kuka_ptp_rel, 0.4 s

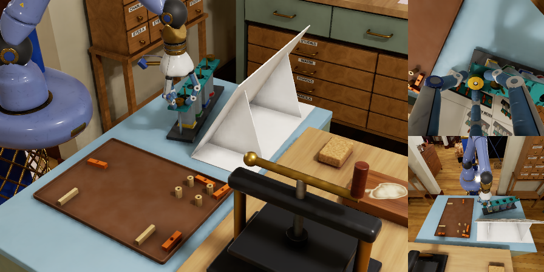R joints -45 30 -27 100 16 54 -81, 485 192 929, 0 -1 -100, -6 100 -1, 35, tips 0 -25 146, 22 13 147, -22 13 147. Torso joints 505. Base. Camera 1264 -802 1660, -48 68 -56, 83 56 -3

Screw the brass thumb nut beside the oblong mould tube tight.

PTP_REL {A1 6.99, A2 -1.50, A3 9.53, A4 0.18, A5 -6.10, A6 -1.02, A7 -41.68}
GRIP(35.3)
